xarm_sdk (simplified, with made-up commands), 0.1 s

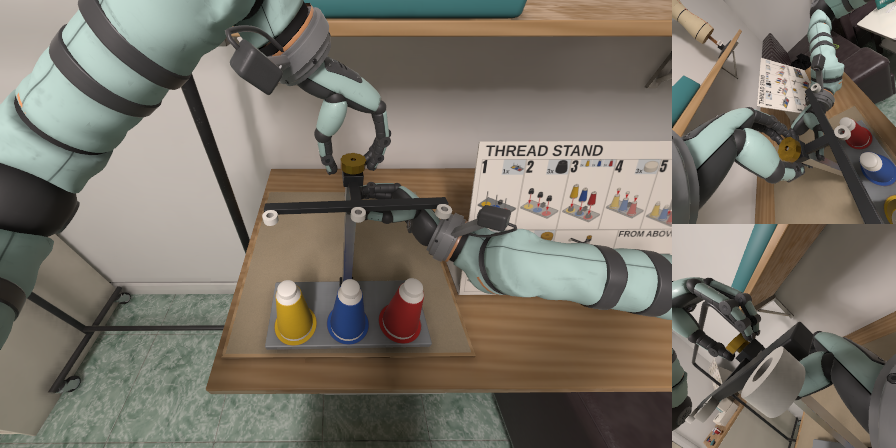R 487 -26 1033, -7 100 5, 100 7 0, 11, tips 13 26 104, 18 50 106, 4 51 106. L 485 -19 1100, 0 1 -100, -34 94 1, 35, tips 12 -15 104, 20 -63 106, 5 -63 105. Base. Head 0 31. Camera 209 0 1273, 70 0 -71, 0 -100 0
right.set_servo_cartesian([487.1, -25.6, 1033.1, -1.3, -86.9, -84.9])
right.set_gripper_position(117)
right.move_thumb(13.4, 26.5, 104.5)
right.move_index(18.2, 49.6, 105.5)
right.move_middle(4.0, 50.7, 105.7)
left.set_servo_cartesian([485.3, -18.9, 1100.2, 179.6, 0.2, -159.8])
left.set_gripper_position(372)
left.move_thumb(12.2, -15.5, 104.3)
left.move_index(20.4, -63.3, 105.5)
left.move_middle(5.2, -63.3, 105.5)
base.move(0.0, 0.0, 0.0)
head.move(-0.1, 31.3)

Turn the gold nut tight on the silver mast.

right.set_servo_cartesian([486.9, -25.7, 1033.2, -1.0, -86.9, -85.2])
right.set_gripper_position(0)
right.move_thumb(15.2, 43.8, 98.5)
right.move_index(17.2, 37.9, 101.1)
right.move_middle(4.1, 47.5, 104.1)
left.set_servo_cartesian([484.5, -19.6, 1099.7, 180.0, -0.1, -133.3])
left.set_gripper_position(381)
left.move_thumb(12.3, -14.5, 104.3)
left.move_index(20.4, -63.7, 105.5)
left.move_middle(5.2, -63.0, 105.4)
